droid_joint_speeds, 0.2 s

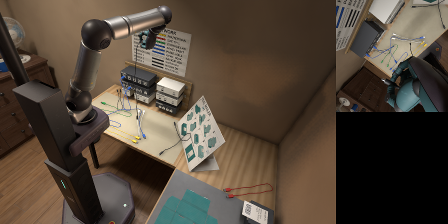R joints 79 25 68 77 12 93 78, 472 -69 605, 7 95 -32, 11 -32 -94, 0, tips 18 35 106, 19 55 108, 7 45 63, -10 43 56, -22 42 51. Torso joints 782. Base. Camera -411 -650 997, 71 29 -64, 45 -89 9

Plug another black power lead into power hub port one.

[0.25, 0.08, -0.07, -0.06, -0.06, 0.19, -0.28, 1.00, 0.000, 0.000, 0.000, 0.000, 0.000, 0.000, 0.000, 0.000, 0.000, 0.000, 0.000, 0.000, 0.000, 0.000, 0.000, 0.000, 0.000, 0.000, 0.00]
